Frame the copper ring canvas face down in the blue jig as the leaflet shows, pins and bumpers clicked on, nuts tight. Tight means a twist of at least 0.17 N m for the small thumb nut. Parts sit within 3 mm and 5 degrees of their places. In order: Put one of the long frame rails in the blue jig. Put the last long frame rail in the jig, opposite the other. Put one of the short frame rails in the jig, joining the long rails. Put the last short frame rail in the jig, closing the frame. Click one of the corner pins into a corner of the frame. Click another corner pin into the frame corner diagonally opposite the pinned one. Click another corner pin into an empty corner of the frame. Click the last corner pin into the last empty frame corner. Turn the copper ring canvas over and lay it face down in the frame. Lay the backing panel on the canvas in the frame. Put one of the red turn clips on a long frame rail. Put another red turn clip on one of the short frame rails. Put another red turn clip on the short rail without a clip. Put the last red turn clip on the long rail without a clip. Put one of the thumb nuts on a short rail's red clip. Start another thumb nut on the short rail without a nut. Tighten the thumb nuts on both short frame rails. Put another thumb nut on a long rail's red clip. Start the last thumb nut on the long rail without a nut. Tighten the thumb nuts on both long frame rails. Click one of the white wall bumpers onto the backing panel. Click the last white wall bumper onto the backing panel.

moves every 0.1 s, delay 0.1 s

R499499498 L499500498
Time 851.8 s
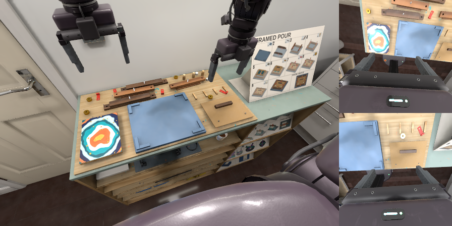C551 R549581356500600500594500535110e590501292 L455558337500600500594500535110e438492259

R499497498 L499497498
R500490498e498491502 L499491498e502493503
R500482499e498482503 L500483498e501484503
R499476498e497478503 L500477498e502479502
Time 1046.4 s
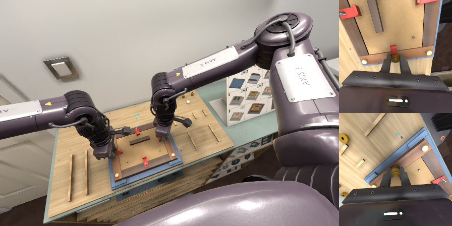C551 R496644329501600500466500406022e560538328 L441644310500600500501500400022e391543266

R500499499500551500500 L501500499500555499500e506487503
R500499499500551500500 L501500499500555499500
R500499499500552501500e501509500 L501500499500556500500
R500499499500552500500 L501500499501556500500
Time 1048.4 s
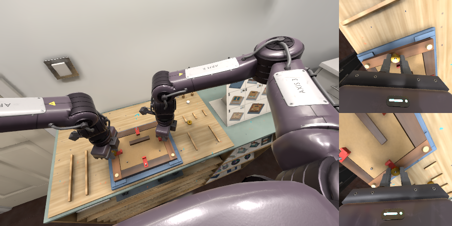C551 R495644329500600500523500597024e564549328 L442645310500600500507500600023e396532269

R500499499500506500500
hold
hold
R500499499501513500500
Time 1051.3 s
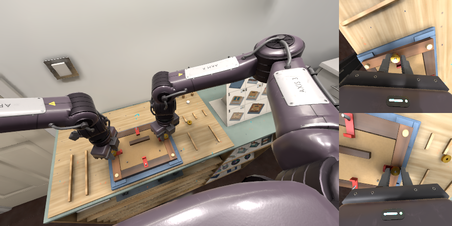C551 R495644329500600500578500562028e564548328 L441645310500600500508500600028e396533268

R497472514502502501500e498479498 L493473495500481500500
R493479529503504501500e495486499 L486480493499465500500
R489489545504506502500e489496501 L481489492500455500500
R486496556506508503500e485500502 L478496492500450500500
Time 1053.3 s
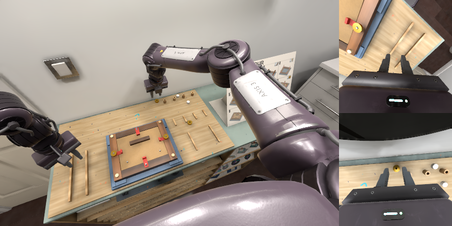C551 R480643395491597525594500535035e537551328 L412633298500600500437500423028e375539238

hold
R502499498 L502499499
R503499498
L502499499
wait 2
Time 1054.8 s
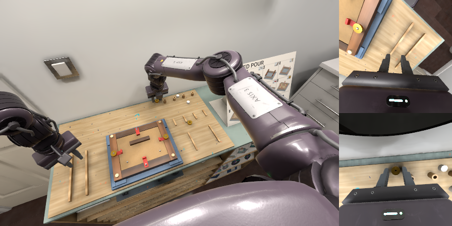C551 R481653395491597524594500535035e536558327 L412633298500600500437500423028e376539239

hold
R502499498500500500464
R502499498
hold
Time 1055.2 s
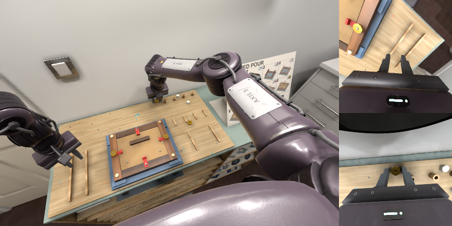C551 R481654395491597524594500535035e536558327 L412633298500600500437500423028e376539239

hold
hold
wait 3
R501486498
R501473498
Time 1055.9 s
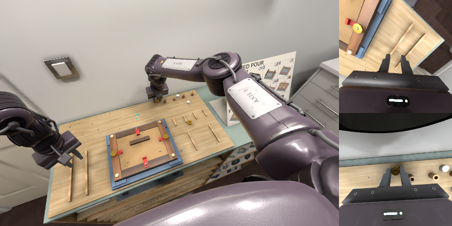C551 R481654395491597524594500535024e536558327 L412633298500600500437500423028e376539239

R502465499e502480501
R501464497e502478501
R499464492500499500500
R496468483499497500500
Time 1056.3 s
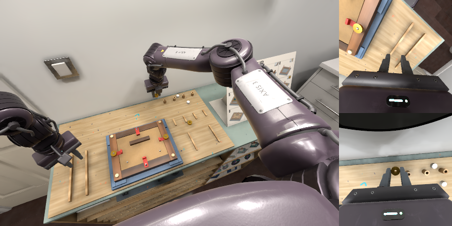C551 R481641395491596525594500535024e539549328 L412633298500600500437500423028e375539238

R490476469499495500500
R484486455500492500500
R482494448500491500500
R481498445499490500500e502495500
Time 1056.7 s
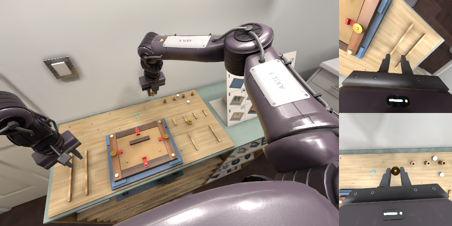C551 R476630382489597524590500543024e545542328 L412633298500600500437500423028e375539238

R479499444500490500500e497494499
R479500444500490500500e493497499 L501500500
R481500444500490500500e490499499 L501500499
R482500448500491500500e488500499
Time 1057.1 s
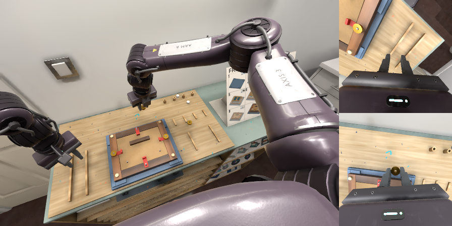C551 R467630358486597522583499556024e546540328 L412633298500600500437500423028e376539239

R487503461499493500500e488502499
R492506475499495500500
R497505488
hold
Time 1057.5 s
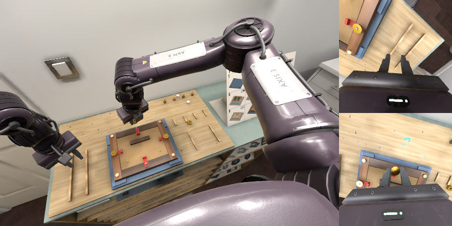C551 R461632341484597520576499565024e542540328 L412633298500600500437500423028e376539239

hold
hold
hold
hold
hold
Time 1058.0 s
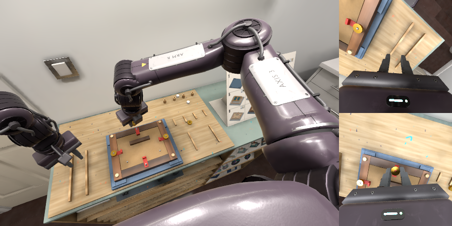C551 R460632340484597520576500565024e541540328 L412633298500600500437500423028e376539239

R501499500
hold
hold
hold
R502506500
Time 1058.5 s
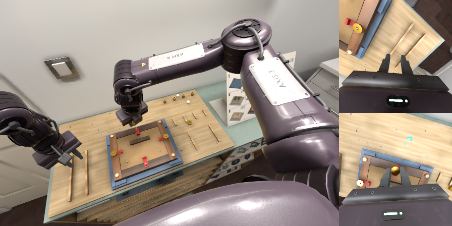C551 R460632341484597520576500565024e541540328 L412633298500600500437500423028e376539239

R503513501
R503516501
R503515500501500501500
R503512499
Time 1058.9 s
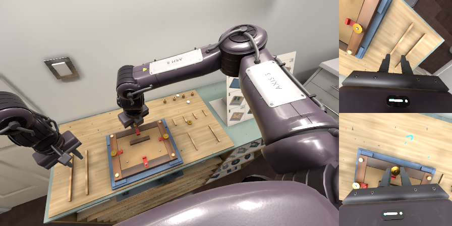C551 R461638341484597520576500565024e541543328 L412633298500600500437500423028e376539239

R502508499
R501504499
hold
R501499500
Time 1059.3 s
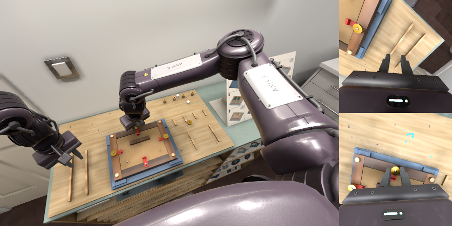C551 R461641341483596520576500565024e541546329 L412633298500600500437500423028e376539239

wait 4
R502499501
hold
hold
hold
R501502500
R501505500500500500510
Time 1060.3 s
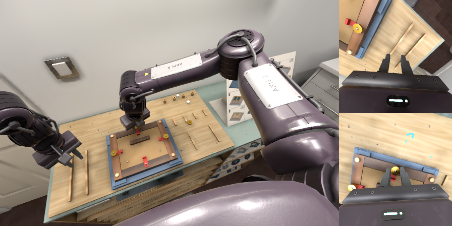C551 R461641341483596520576500565024e541546329 L412633298500600500437500423028e376539239

R501505500500500500504
hold
hold
hold
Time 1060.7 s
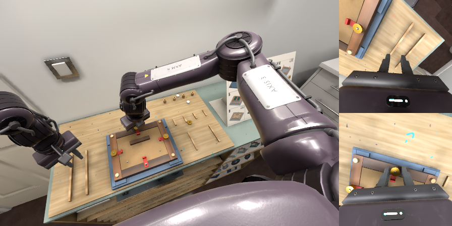C551 R461643341483597520576500565028e541547329 L412633298500600500437500423028e376539239

hold
R502499499
hold
hold
hold
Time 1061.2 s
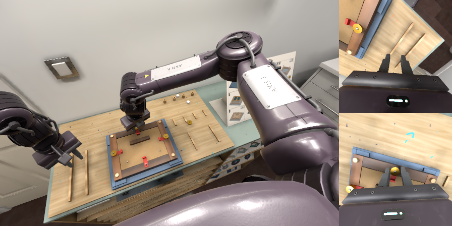C551 R461643341483597520576500565028e541547329 L412633298500600500437500423028e376539239

R501487499e500490499 L509499506500490500500
R503475500500497499508 L517500513500478500500
R511473502502487497500 L524500519500467500500
R520479503503475494500 L530500524500459500500e518498536
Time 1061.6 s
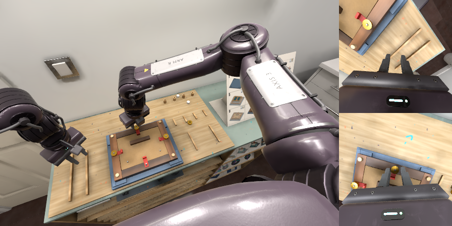C551 R462636342484597520573498568028e542543329 L417634302500600500456500410028e377539243

R528487506503464491500 L534500527500455500500e523494539
R533496507504456490500 L534500528500453500500e525498538
R534500507504453490500 L533501527500452500500e528497536
R533499506504453490500 L533500527500453500500e529500534
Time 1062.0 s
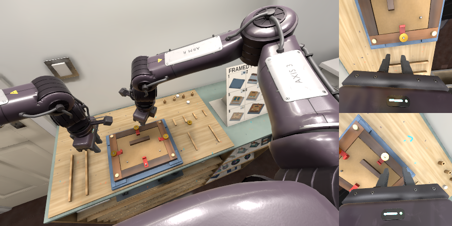C551 R474632344486598516523487596036e550535327 L430634314500600500523500403028e386539258

R533499506503453490500 L532500527500453500500e531501532
R533499506503452490500 L532501526500453500500e532503530
R533499507502452491500 L532500527501453501500e532504527
R533499507502453492500e519498497 L533500526501453500500e534506525
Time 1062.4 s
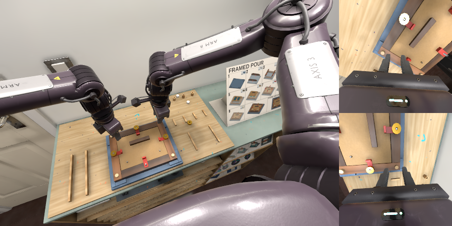C551 R488632347490599512451485586036e558528325 L445635327500600500581500442028e399538272

R533500506501452493500e524508499 L532500526501454500500e534510523
R534501506501452493500e523511499 L529501525500457500500e533514520
R533499507501452494500e521508497 L522504518500467500500
R532499506500451494500e519509497 L514507510501479500500
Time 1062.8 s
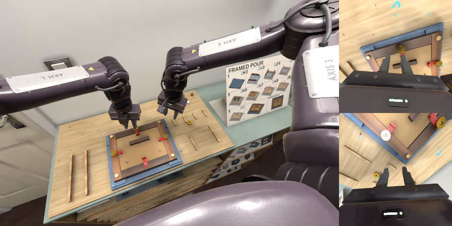C551 R502632351493600507405491531036e568529323 L458636338500600499600500505028e413542282

R531499506500452494500e519510497 L505504504501490500500
R531499505500452495500e516507496 L500501500
R531501505499453496500e515507496
R529505506498457496500e512507497
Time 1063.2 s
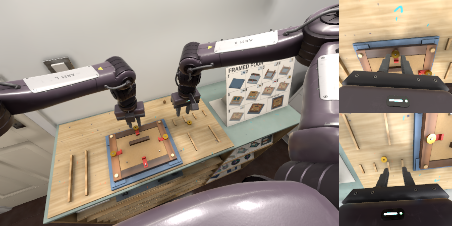C551 R517632354497600503408499460036e578532321 L460637340499600500598501518028e417545284

R522512504498466497500e507511500
R514519502499477498500e502515503
R507521501500488499500e498512504
R502520499e493509505
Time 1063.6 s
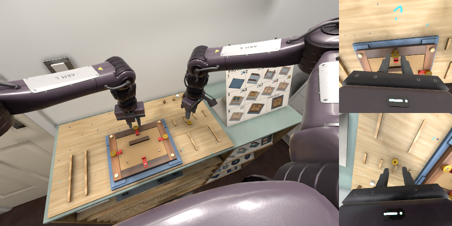C551 R525639356500600500435500424036e582537320 L460637340499600500598501518028e417545284

R500512498500499500500
hold
hold
hold
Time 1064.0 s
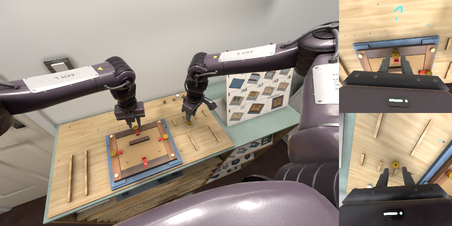C551 R526644356500600500437500423036e582539321 L460637340500600500598500518028e417545284

hold
R499499499 L499499498
R497499498 L498499498
L497499498
L498500498
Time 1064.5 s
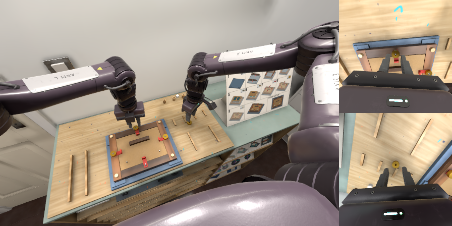C551 R525643356500600500436500423036e581539321 L460637340499600500598501518028e417545284

hold
hold
R500508498e497509503 L501506499
R500516498e497516504 L501512500
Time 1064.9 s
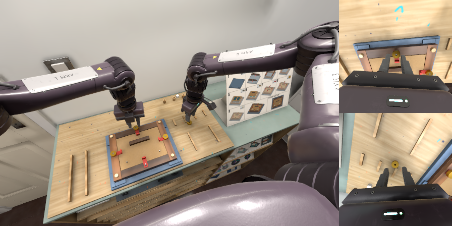C551 R525644356500600500437500423036e581539321 L460638340499600500598500518028e417545284

R500519498e496516504 L500514500
R500517499 L499512499
R500515498 L500506498
R499512498
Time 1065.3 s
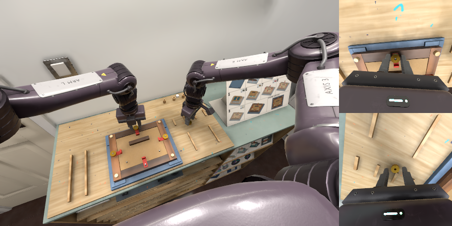C551 R525652356500600500436500423036e581545322 L460643340499600500598501518028e418548285

R499507498
L499499498
hold
R500499499500500500464 L499500498500500500472
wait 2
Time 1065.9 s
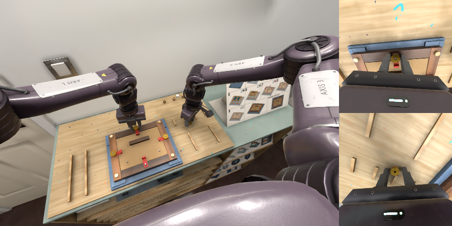C551 R525655356500600500437500423036e580546323 L460643340499600500598501518028e418548285

hold
hold
hold
hold
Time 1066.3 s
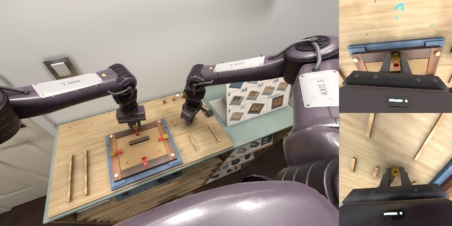C551 R525655356500600500436500423023e580546323 L460643340499600500598501518023e418548285

hold
R499486498
R499472498
R500465498
R500464497500499500500
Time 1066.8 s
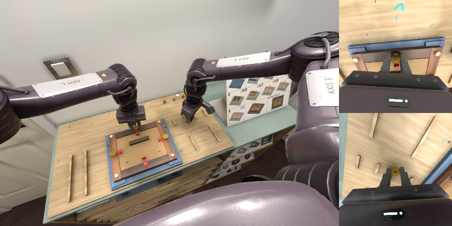C551 R525647356500600500436500423023e582544322 L460644340499600500598501518023e418548285

R497464492500495500500
R493467484500489499500
R486477468500479499500e498485498
R481487454500469499500
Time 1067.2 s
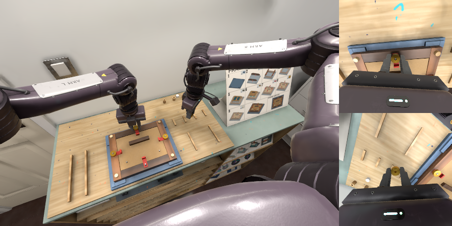C551 R523633351500600501447500415023e585538319 L460644340499600500598501518023e418548285

R478494447500463500500
R477498445499461500500
R474499446499459500500
R471499448500457500500e469490510
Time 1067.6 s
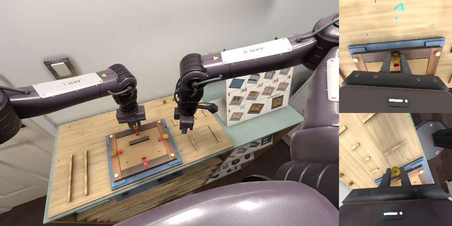C551 R514631328500600500501500400023e582534320 L460644340499600500598501518023e418548285

R466500451500454500500
R461500457500451500500
R457499465499450500500
R455499472499450500500
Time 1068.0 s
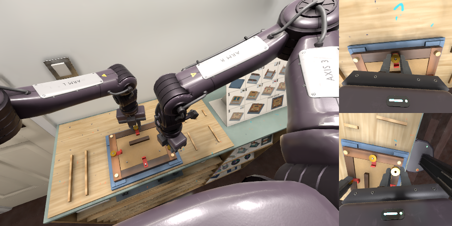C551 R498631309500600501567501426023e565530324 L460644340499600500598501518023e418549285

R454499476500451500500e444492498
R456500480500454500500e447492494
R467503485500466500500
R479506490500479500500
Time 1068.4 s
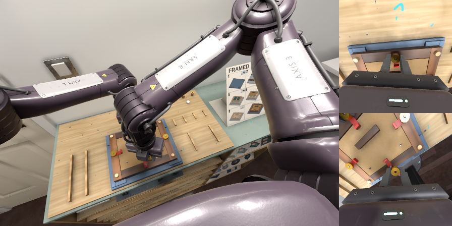C551 R479631299501600500599499488023e541527324 L460644340500600500598500518023e419549285

R491504496500489501500
R498501498
hold
hold
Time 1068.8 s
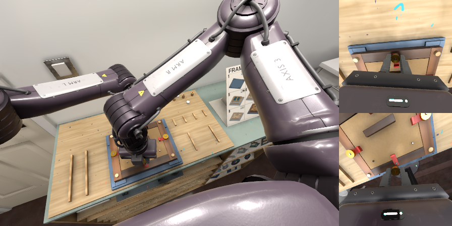C551 R475633298500600500600500502023e534527323 L460644340499600500598501518023e418549285

hold
hold
R501499500
R501500500
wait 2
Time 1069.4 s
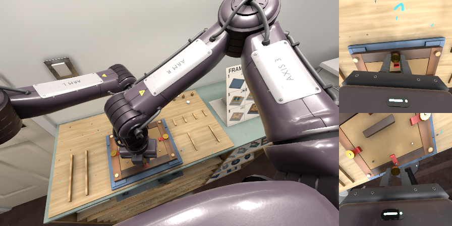C551 R476633298500600500600500502023e535527323 L460644340500600500598500518023e418549285

hold
R501506499
R501513500
R501515500
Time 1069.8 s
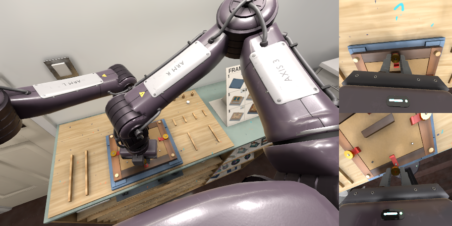C551 R476635298500600500600500502023e535528323 L460644340500600500598500518023e418549285

R502515499
R501512499
R501509499
hold
